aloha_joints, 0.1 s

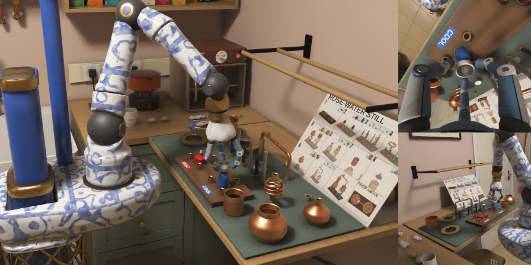R joints -54 22 -87 130 38 47 -73, 391 -122 111, 16 0 -99, 95 28 15, 44, tips 0 -30 146, 27 16 146, -25 14 147. Torso joints 540. Base. Camera -116 -1215 708, 33 86 -38, 94 -35 3
[-0.941, 0.379, -1.517, 2.271, 0.658, 0.815, -1.281, 0.31, 0.000, -0.030, 0.146, 0.027, 0.016, 0.146, -0.025, 0.014, 0.147, 0.540, 0.000, 0.000, 0.000]

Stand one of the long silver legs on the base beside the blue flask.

[-1.011, 0.376, -1.598, 2.240, 0.624, 0.867, -1.248, 0.35, 0.000, -0.032, 0.146, 0.029, 0.017, 0.146, -0.028, 0.016, 0.147, 0.540, 0.000, 0.000, 0.000]
